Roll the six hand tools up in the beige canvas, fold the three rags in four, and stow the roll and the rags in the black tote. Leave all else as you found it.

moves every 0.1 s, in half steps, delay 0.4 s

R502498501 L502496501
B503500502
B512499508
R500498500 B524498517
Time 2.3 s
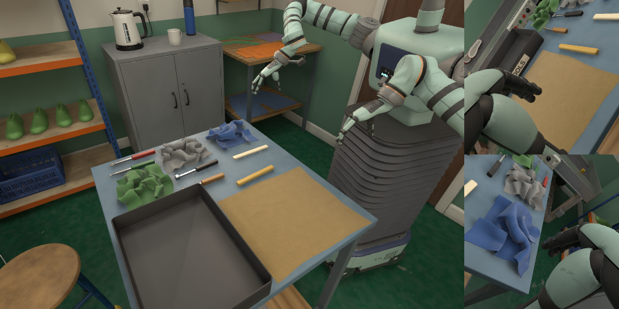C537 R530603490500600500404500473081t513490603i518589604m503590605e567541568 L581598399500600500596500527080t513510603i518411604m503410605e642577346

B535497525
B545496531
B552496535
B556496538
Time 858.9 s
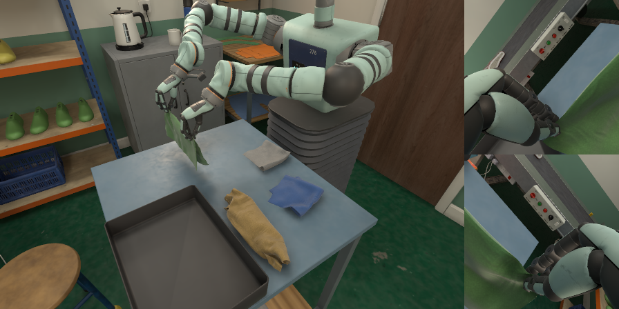C537 R439602451488599493420486442000t513532605i518542605m501541606e467541540 L466602408488599493588514546000t513468605i518460605m507458606e557553385

hold
hold
hold
hold
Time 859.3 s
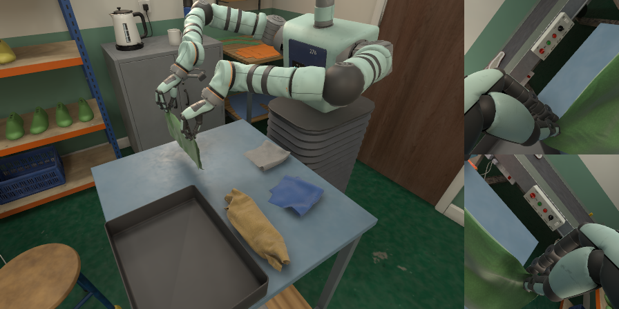C537 R439602451488599493420486442000t513532605i518542605m501541606e467541540 L466602408488599493588514546000t513468605i518460605m507458606e557553385

hold
hold
hold
hold
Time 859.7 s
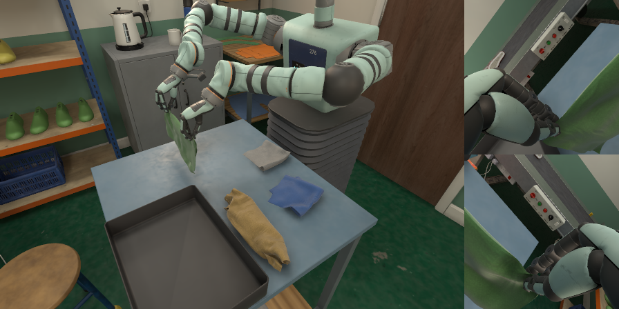C537 R439602451488599493420486442000t513532605i518542605m501541606e467541540 L466602408488599493588514546000t513468605i518460605m507458606e557553385

hold
hold
hold
hold
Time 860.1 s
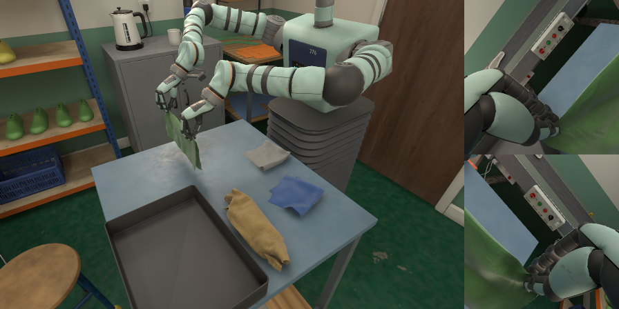C537 R439602451488599493420486442000t513532605i518542605m501541606e467541540 L466602408488599493588514546000t513468605i518460605m507458606e557553385

hold
hold
hold
hold
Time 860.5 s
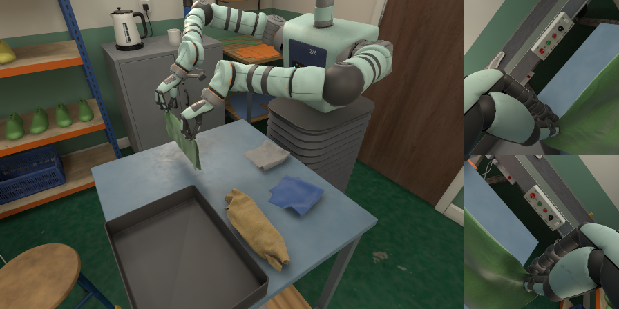C537 R439602451488599493420486442000t513532605i518542605m501541606e467541540 L466602408488599493588514546000t513468605i518460605m507458606e557553385

hold
hold
hold
hold
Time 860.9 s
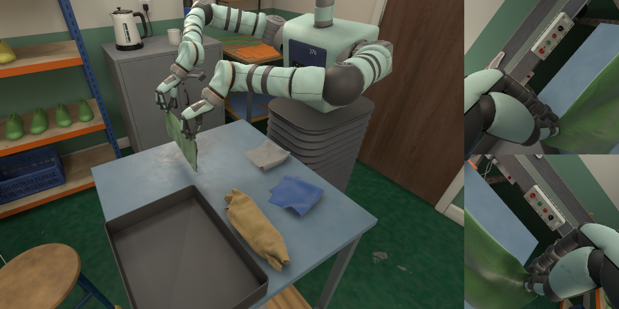C537 R439602451488599493420486442000t513532605i518542605m501541606e467541540 L466602408488599493588514546000t513468605i518460605m507458606e557553385

hold
hold
hold
hold
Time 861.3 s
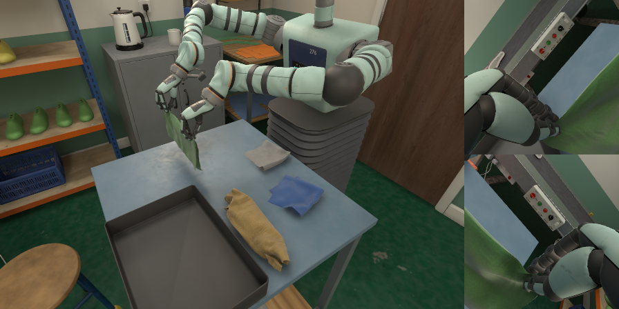C537 R439602451488599493420486442000t513532605i518542605m501541606e467541540 L466602408488599493588514546000t513468605i518460605m507458606e557553385

hold
hold
hold
hold
